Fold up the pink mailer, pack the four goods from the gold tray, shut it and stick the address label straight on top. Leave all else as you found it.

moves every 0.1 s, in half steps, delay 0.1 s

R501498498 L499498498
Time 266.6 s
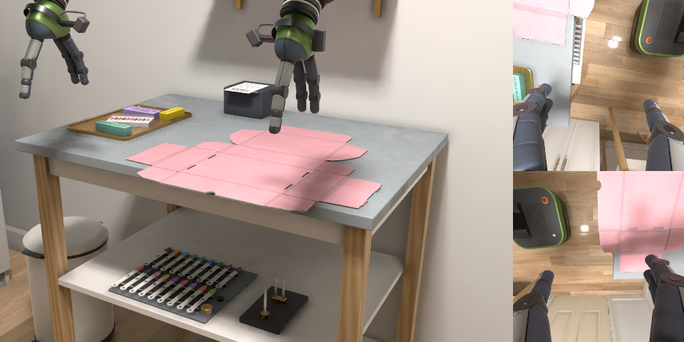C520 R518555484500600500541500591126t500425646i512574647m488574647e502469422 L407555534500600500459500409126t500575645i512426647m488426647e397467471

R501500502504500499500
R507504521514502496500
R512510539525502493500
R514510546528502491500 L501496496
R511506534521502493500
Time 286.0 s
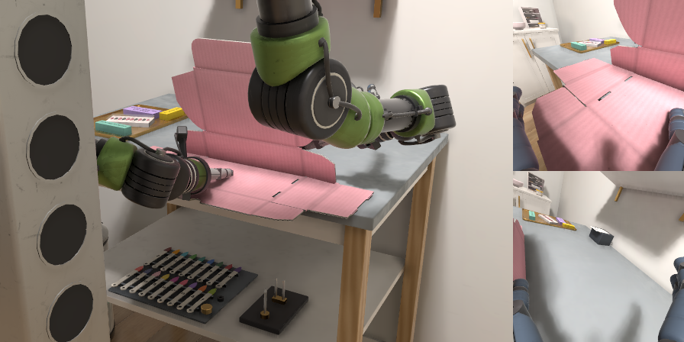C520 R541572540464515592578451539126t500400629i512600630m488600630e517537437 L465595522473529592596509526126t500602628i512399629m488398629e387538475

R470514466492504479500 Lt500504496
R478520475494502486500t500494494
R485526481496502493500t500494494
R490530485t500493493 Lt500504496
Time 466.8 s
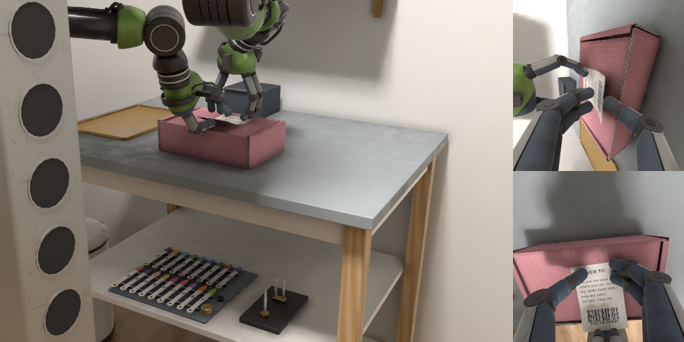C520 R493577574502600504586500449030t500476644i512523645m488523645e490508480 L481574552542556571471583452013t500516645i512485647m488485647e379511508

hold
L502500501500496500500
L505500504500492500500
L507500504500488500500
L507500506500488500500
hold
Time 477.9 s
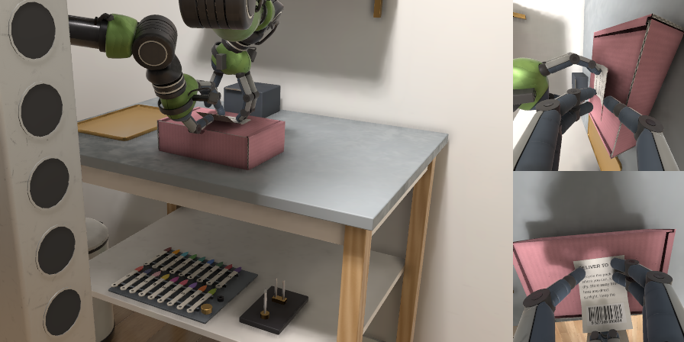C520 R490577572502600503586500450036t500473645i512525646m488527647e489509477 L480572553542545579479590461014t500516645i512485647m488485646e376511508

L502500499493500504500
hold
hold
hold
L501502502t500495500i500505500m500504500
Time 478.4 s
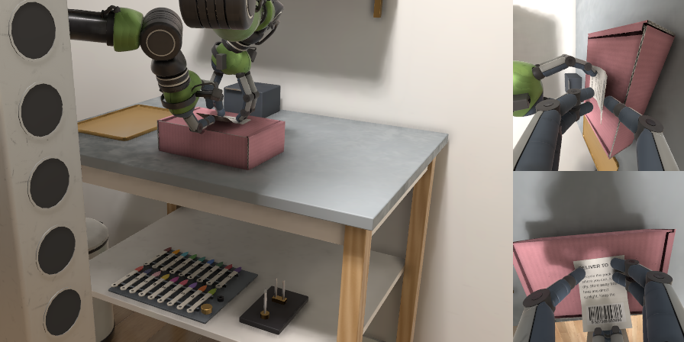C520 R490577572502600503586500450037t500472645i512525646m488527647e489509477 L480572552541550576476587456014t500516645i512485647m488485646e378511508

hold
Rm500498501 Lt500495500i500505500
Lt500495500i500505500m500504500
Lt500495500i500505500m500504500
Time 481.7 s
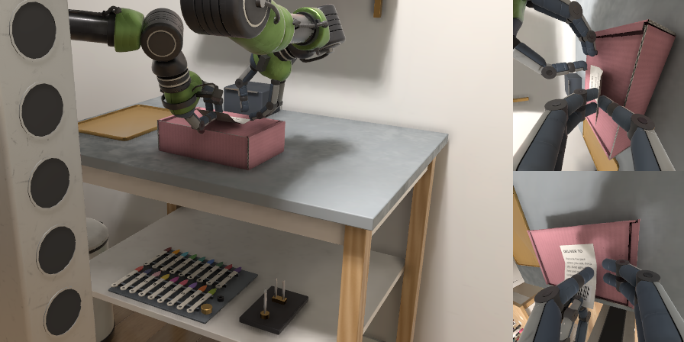C520 R502573560464591521578542454012t500485645i512514646m488514646e492511468 L481572553541550576476587456000t500507645i512493647m488493646e378511508

R501520496501500502500
R499516498
hold
L498500499
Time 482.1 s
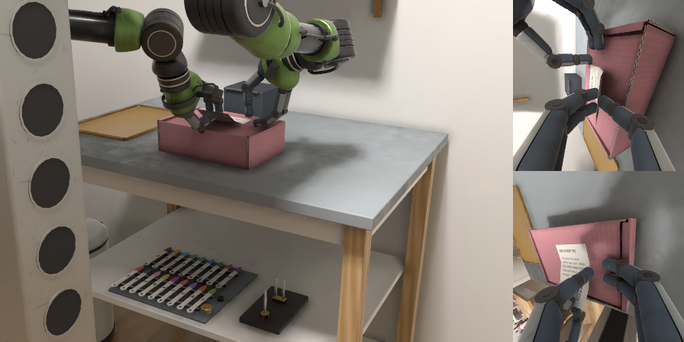C520 R504575559460588524576547455012t500485645i512514646m488514646e493510469 L481572553541550576476587456000t500507645i512493647m488493646e378511508

hold
hold
hold
hold
L496498499
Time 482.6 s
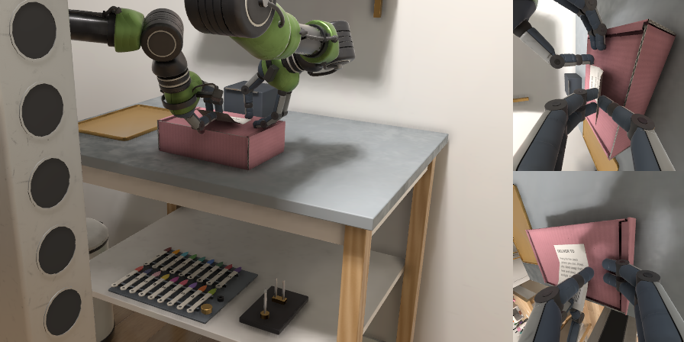C520 R503576559460588524576547455012t500485645i512514646m488514646e493510469 L481572553541550576476587456000t500507645i512493647m488493646e378511508

hold
hold
hold
R498502499
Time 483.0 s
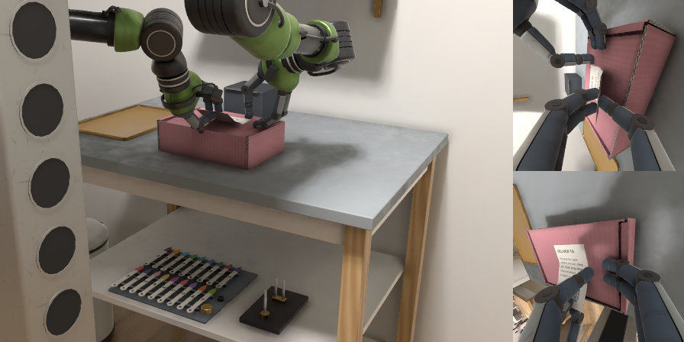C520 R503576559460588524576547455012t500485645i512514646m488514646e493510469 L480572553541550576476587456000t500507645i512493647m488493646e378511508

R498504499 L498498499498500501500
L501488504488500507500
R498504499 L503478511478500512500
R498504499 L508470517468500516500
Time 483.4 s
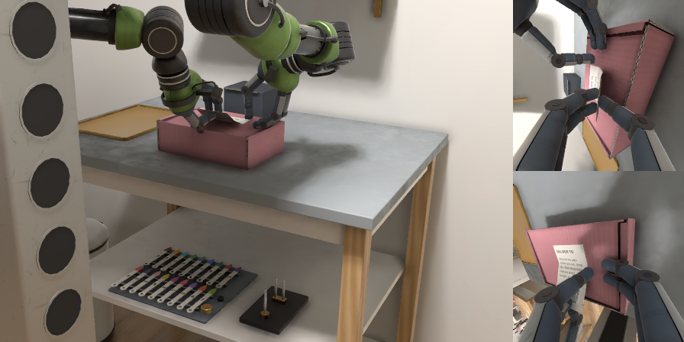C520 R503576559460588524576547455011t500485645i512513646m488513646e493510469 L480572553540553575475585453000t500507645i512493647m488493646e378511508

Ri500502501 L509468519466500517500
Ri500503502m500502501 L511472520470500516500
L511474520478500512500
Ri500504502 L508478515485500508500
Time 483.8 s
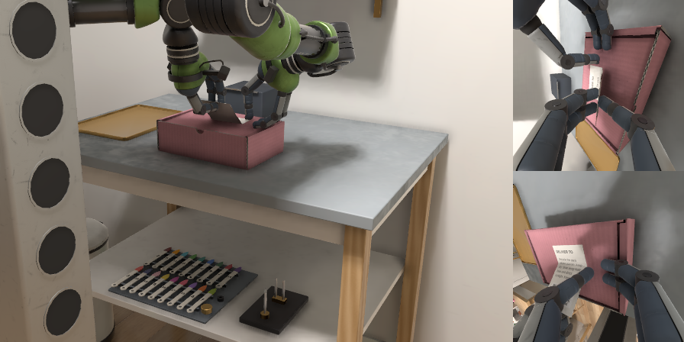C520 R504576559460588524576547455010t500485645i512512646m488512646e493510469 L482568556535568564468573440000t500507645i512493647m488493646e384512508

Ri500505502m500503501 L505482510490500505500
L503484505
Ri500506502 L501486504
Rm500504501
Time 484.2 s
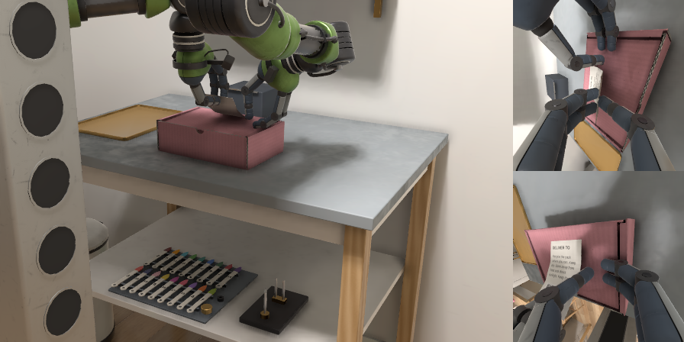C520 R503576559460588524576547455010t500485645i512512646m488513646e493510469 L483565558533573560466568436000t500507645i512493647m488493646e388512509

Ri500507502m500504502
hold
Rm500504502
Ri500507503
hold
R498500499t500492500i500517502m500514501 L500500500507500496500
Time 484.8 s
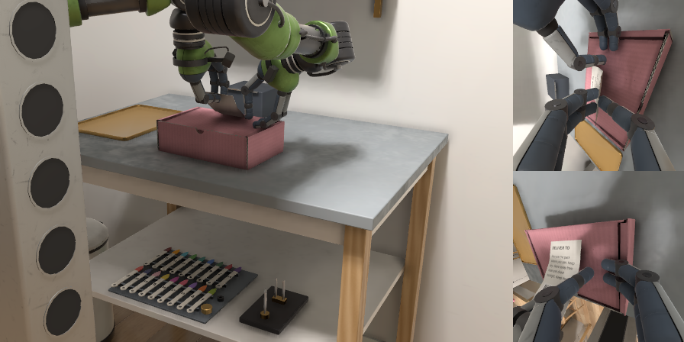C520 R503576559460588524576547455011t500485645i512513646m488513646e493510469 L483564558533573560466568436000t500507645i512493647m488493646e389512509

R498490499t500488500i500523501m500520500 L500504500520502489500
R500476500i500525501m500522500 L502508501532506482500
R503464503i500523501m500519501 L502514501540508476500
R497464512495500494500t500497500i500517500 L502516499540508476500t500494498m500506497
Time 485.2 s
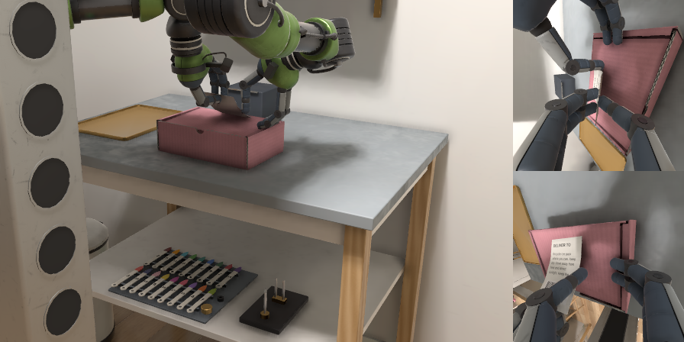C520 R503574559460588524576547455036t500475645i512528647m488529646e493510469 L483565559537564567469577444000t500507645i512493647m488493646e386512508

R485474525490500483500t500497500i500509500m500503500 L501516496538506478500
R473486536486500471500i500493500m500493500 L500518494523504486500
R465496542481500463500t500499500i500487500m500490500 L495524490501504498500
R462498545482502461500i500487500 L495528490482502511500
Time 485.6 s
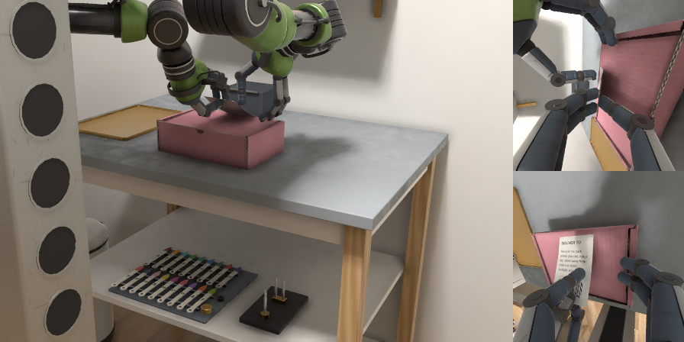C520 R502571563469593519580537453045t500472645i512536647m488533647e492510469 L484567558545547576476588460000t500507645i512493647m488493646e379511507

R462500545480502461500t500501500 L494528492467500520500
R462500545482502461500 L496524493462500522500
R464502546480500461500 L497520495462500522500
R469502537485500466500 L499512496470500518500
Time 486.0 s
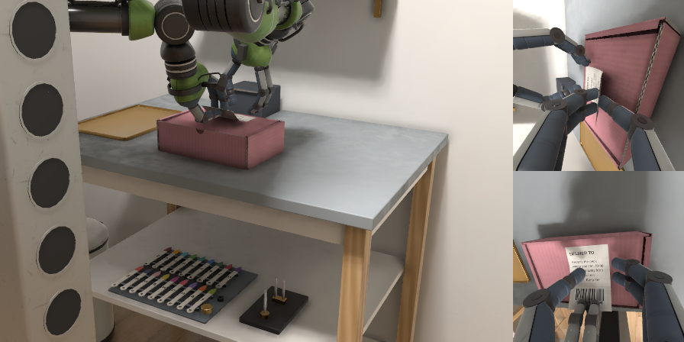C520 R496571570490599509585513449037t500473645i512527647m488527647e491510474 L483572557540562567468578447000t500507645i512493647m488493646e382511508

R478498525
L499502498490500505500
hold
R499498498
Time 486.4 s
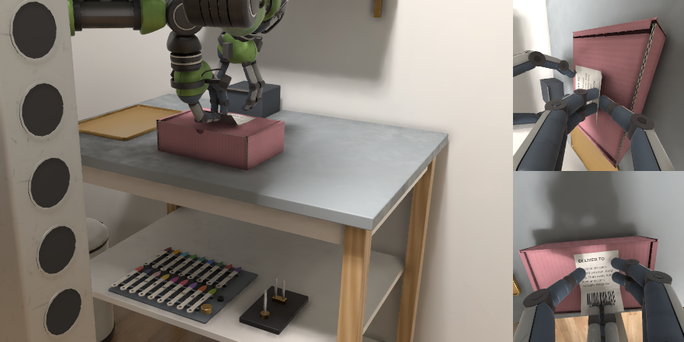C520 R493571574502600503586500449036t500473645i512526647m488526647e490509479 L483574557536572560463570438000t500507646i512493647m488493646e387512509

hold
hold
hold
R501500498
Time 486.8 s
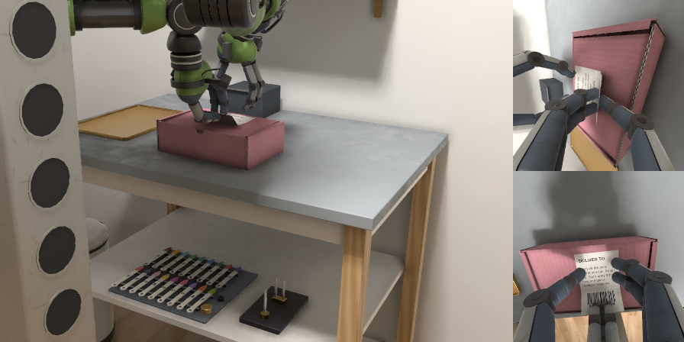C520 R493571574502600503586500449036t500473645i512526647m488526647e490509479 L483574557536572559463569438000t500507646i512493647m488493646e387512509

hold
hold
R501504496 L502502499499502502500
R501510496 L505504497498504501500
R501518496 L505504497498504501500
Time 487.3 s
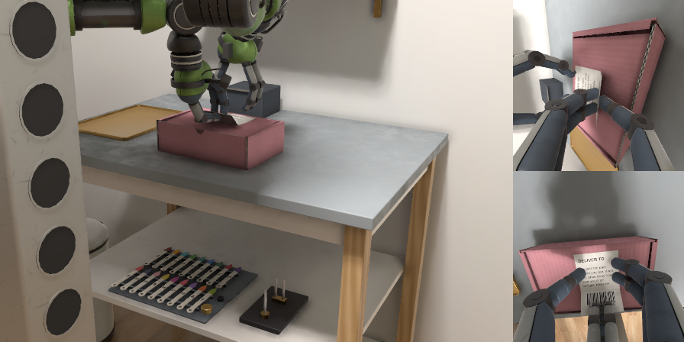C520 R493571574502600503586500449036t500473645i512526647m488526647e490509479 L483574557536572559463569438000t500507646i512493647m488493646e387512509

R499522496
R499522498 Li500507497m500504498
R499520498
R498518499 L499498498
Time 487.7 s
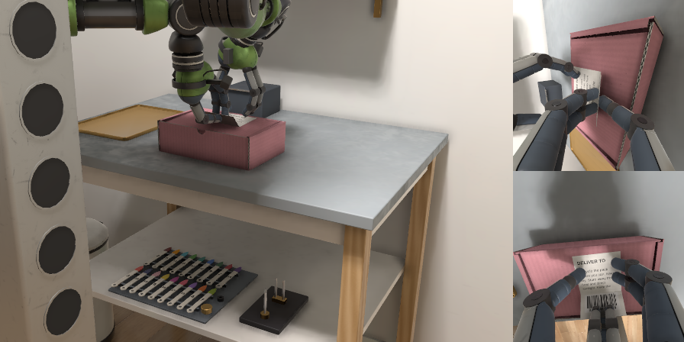C520 R494575574501600503586500449036t500473645i512526647m488526647e490509479 L484574557536573558461568438000t500507646i512493647m488493645e388512509

R499518498
R501516498
R501516498
R501518498
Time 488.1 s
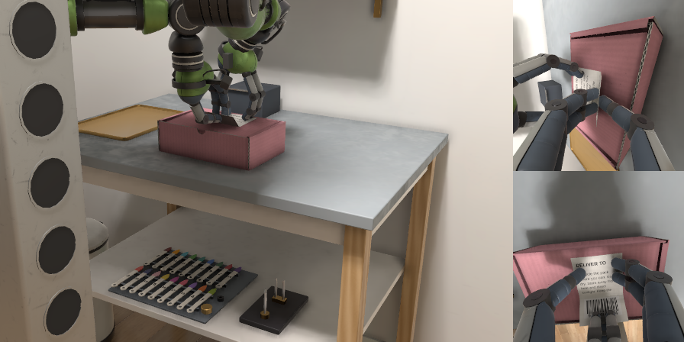C520 R493577574502600503586500449036t500473645i512526647m488527647e490508479 L483574556536573558461568438000t500507646i512493647m488493645e388512509

Rm500499500
hold
hold
R497506497
R493498496t500503500i500497500m500497500
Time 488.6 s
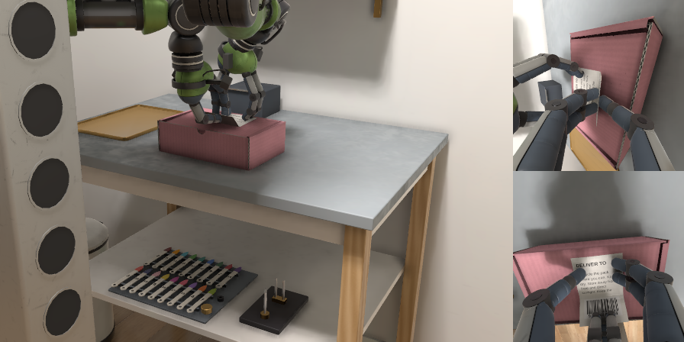C520 R493577574502600503586500449036t500473645i512527646m488527646e490508480 L483574556537573558461569438000t500507646i512493647m488493645e388512509

R487492486t500507499i500495499m500495499
R483490474i500494499m500494499
R479492465t500504499m500497499
R479498465t500495501i500503501m500503501
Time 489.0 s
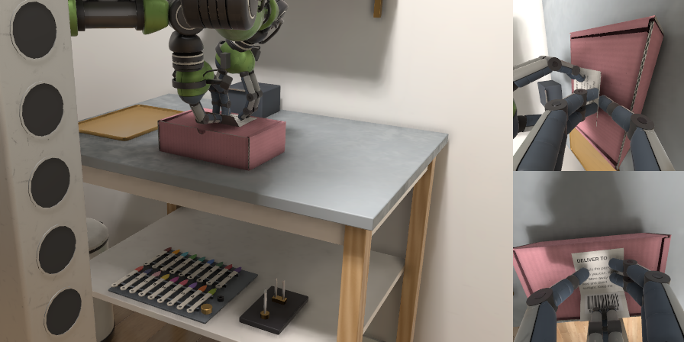C520 R492576572502600503586500449026t500479644i512522646m488522646e489509478 L484574557536573558461568438000t500507646i512493647m488493645e388512509

R483510472
R490516485
R496518493
R499516498
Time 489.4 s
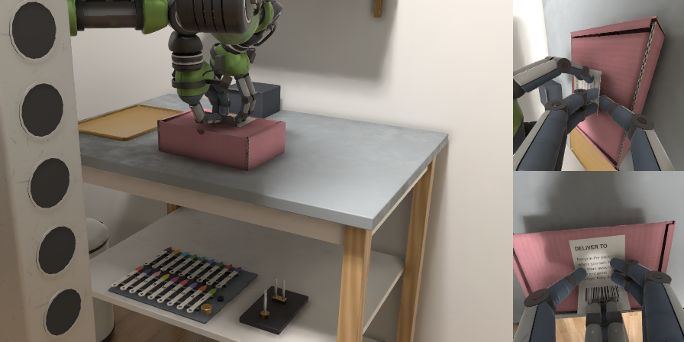C520 R490577568502600503586500449034t500474645i512525646m488525646e488510473 L483574556537573558461568438000t500507646i512493647m488493645e388512509

Rt500499500i500501500
Rt500498501m500501501
Ri500501501
hold
Rt500497501i500501501m500501501
hold
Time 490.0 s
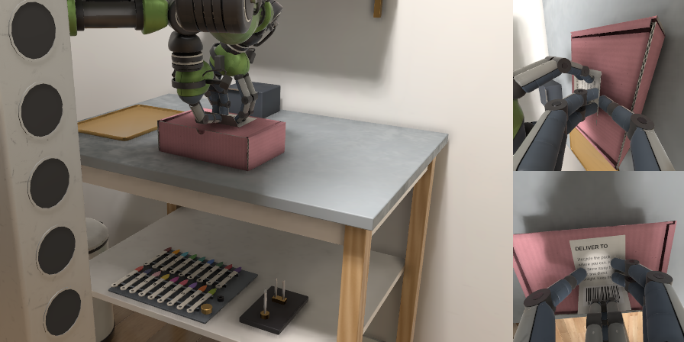C520 R489577568502600503586500449034t500474645i512526646m488526646e488510473 L483574556537573558461568438000t500507646i512493647m488493645e388512509

Ri500502501
Rt500496501
Lt500496499i500504499m500502500
Rm500502501 Lt500499500i500501500m500501500
Rm500502502 Lt500502500i500498500m500499500
Rt500495502 Lt500503500i500497500m500497500
Ri500502502 Lt500504500i500496500m500496500
Lt500509500i500493500m500492500
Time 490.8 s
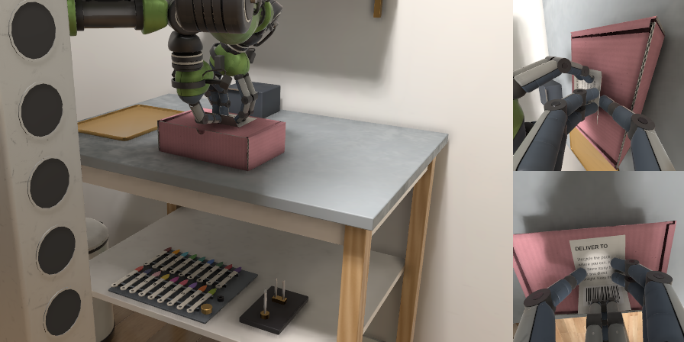C520 R489577568502600503586500449034t500474645i512525646m488526646e488510473 L483574556537573558461568438000t500509646i512492647m488492646e388512509

Rt500494501i500503501 Lt500509499m500495500
Ri500503501 Lt500508499
Lm500499501
Lm500499501
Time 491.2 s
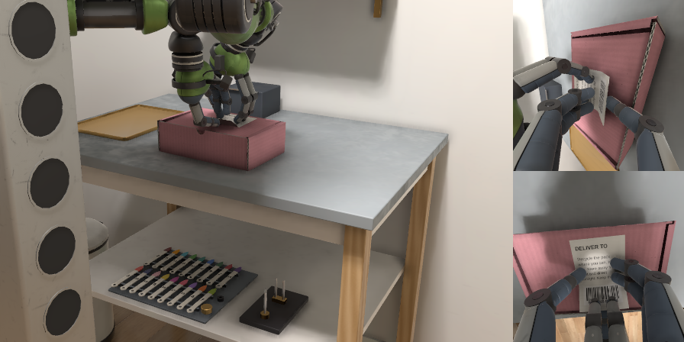C520 R490577568502600503586500449035t500473646i512525647m488525647e488510473 L484574556537573558461569438015t500518646i512486647m488486646e388512509

Ri500504501m500503501
Lt500499500
Lt500498500
Rm500503502 Lt500497500
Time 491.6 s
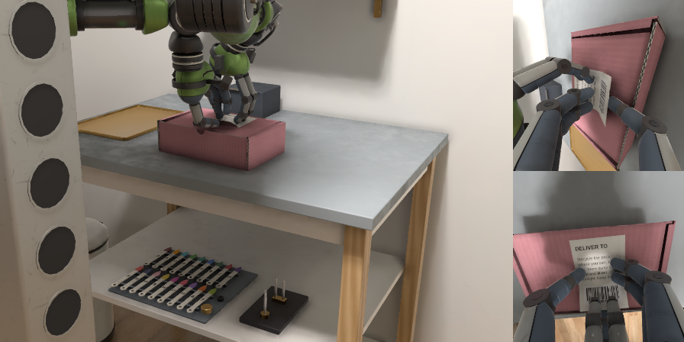C520 R489577568502600503586500449036t500473645i512525647m488525646e488510473 L484574556537573558461569438018t500520645i512485647m488485647e388512509

Ri500504501
Rm500504502 Lt500498500
Lt500498500
hold
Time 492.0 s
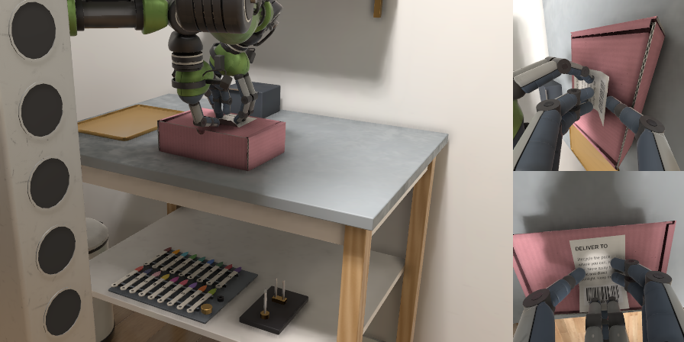C520 R489577568502600503586500449036t500472645i512525647m488526646e488510473 L483574556537573558461568438015t500517645i512485647m488485647e388512509

Ri500505501
hold
hold
hold
Rt500497501
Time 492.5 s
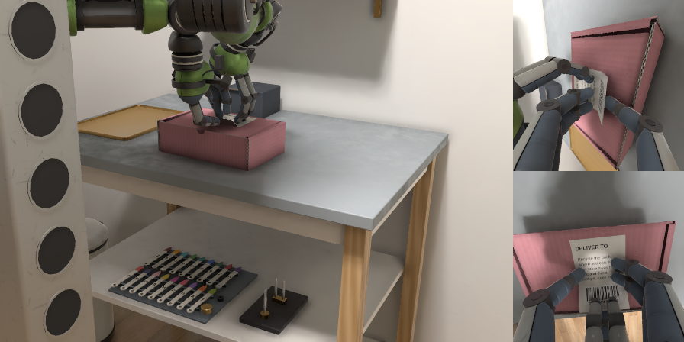C520 R489577568502600503586500449036t500472645i512526647m488526647e488510473 L483574556537573558461568438014t500516645i512485647m488485647e388512509

L502500501
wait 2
L500502500495500503500
L500502500490500507500
L499500498485500508500
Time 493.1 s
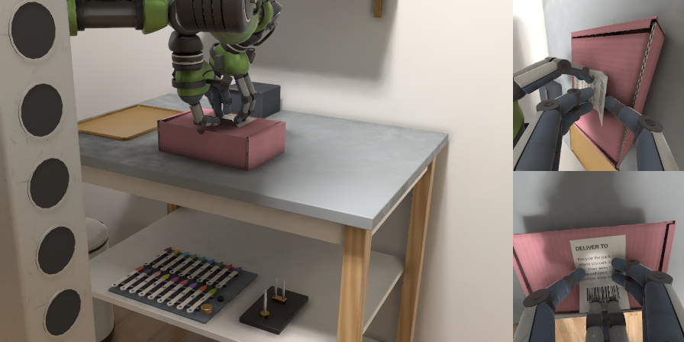C520 R489577568502600503586500449036t500473646i512527647m488526647e488510474 L483574556536573558461568438013t500516645i512485647m488485647e389512509

Rm500504502 L499500498485500510500
L499500498485500510500
L497500495485500510500t500500499
L497498495485500510500
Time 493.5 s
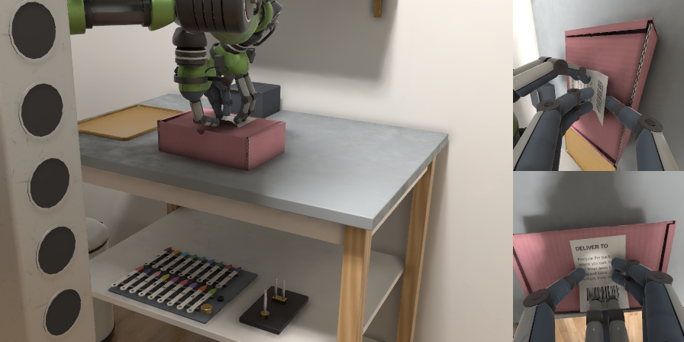C520 R489577568502600503586500449036t500473646i512527647m488526647e488510473 L483575556533579552458561433014t500516646i512485647m488485647e392512510

Rt500497501i500503502 L496498493487500509500
L495498490490500507500t500501500
L493498488
Ri500503501 L492496485495500503500
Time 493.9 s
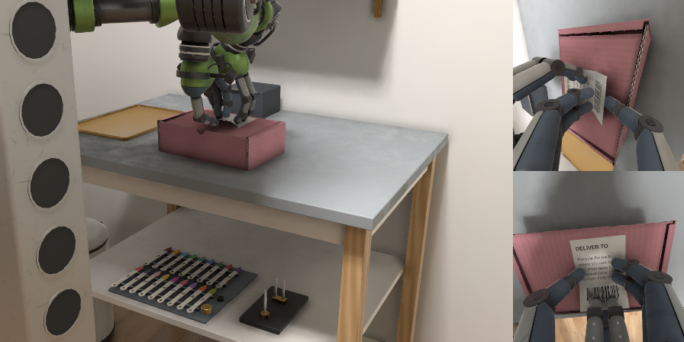C520 R489577568502600503586500449036t500473646i512526647m488526647e488510473 L483575556529584546455554429013t500516645i512485647m488485647e395511512

Rm500505501 L490494483
hold
hold
hold
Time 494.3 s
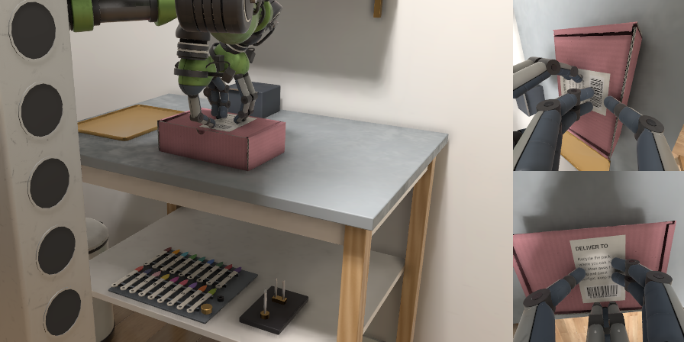C520 R489577568502600503586500449036t500473646i512526647m488526647e488510473 L482574553528586544455552428014t500516645i512485647m488485647e394511511

hold
L496490493
L487478486
Ri500502501 L471460477
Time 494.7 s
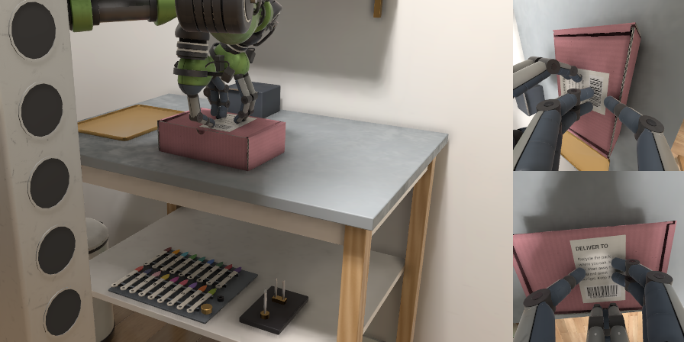C520 R489577568502600503586500449037t500473646i512527647m488526646e488510473 L482574553528586544455552427014t500516645i512485647m488485647e394511511

R499514496 L451446475
R495502488t500498500 L427448493506500495500
R489492480498502499500 L406458516512500493500
R480490463 L390468535517500490500
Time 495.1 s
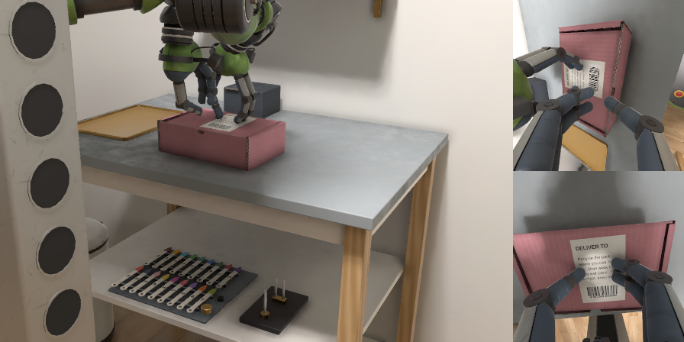C520 R489577568502600503586500449038t500472646i512527647m488527647e488510473 L474566550529585545455553428014t500516645i512485647m488485647e387512508

R472494452t500501500m500503501 L382472541520498489500
R475508455i500499500m500498500 L380472542522498488500
R485520473t500502500i500498499m500496499 L380474542522498488500
R493522488 L383474545522498488500
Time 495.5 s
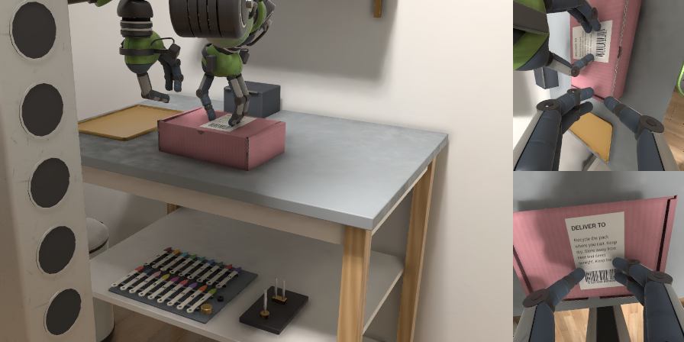C520 R486577561502600503586500448040t500472646i512528648m488529648e487511467 L455562557533578553459563434014t500516645i512485647m488485647e370510500

R497514495m500497499 L385476546522498488500
R496502493 L384476548522498488500
R493490488i500499500m500496500 L387476544522498490500
R490488478m500496500 L418482530515498492500
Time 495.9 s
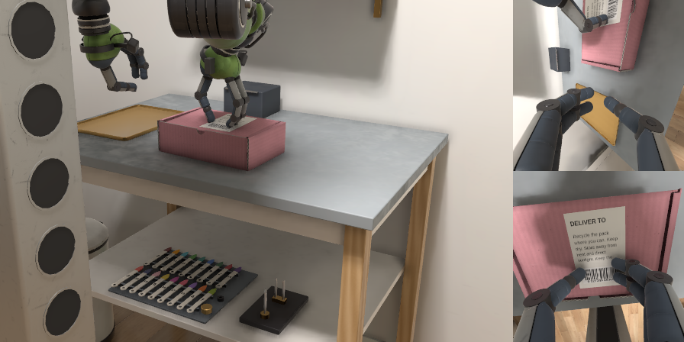C520 R485577561502600503585500448037t500473645i512526647m488527646e486511466 L437558565538569562464573441014t500516645i512485647m488485647e359504484

R487492473m500498500 L454488514
R488508476m500501500
R492522485m500501500
R498522493 L498500499
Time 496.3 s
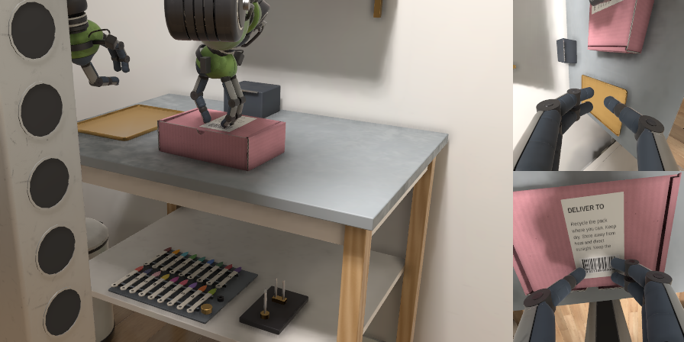C520 R483577557502600503586500448036t500473646i512526647m488525647e486511462 L429555567540565565467576445014t500516645i512485647m488485647e360500473

hold
R501514498
Rt500499500
hold
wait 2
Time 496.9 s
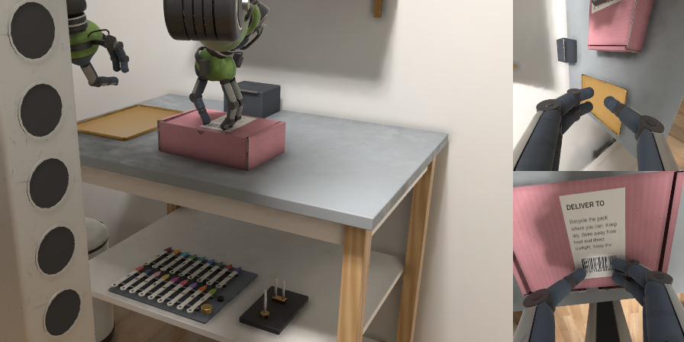C520 R483577557502600503586500448035t500473645i512526646m488526646e486511461 L429556567540564565467576445014t500516645i512485647m488485647e360500473

Rt500499501i500500501m500500501 L501500502
hold
Rt500498501
Rt500498501
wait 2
R501500498t500488501i500510501m500510501 Lt500508500i500492500m500491500
R501484496500500500500t500482501i500516501m500515501 Lt500516500i500483500m500483500
R507454492502500499500t500480500i500518500m500517500 Lt500521500i500478500m500478500
R514426481505500497500t500489499i500511499 Lt500516500
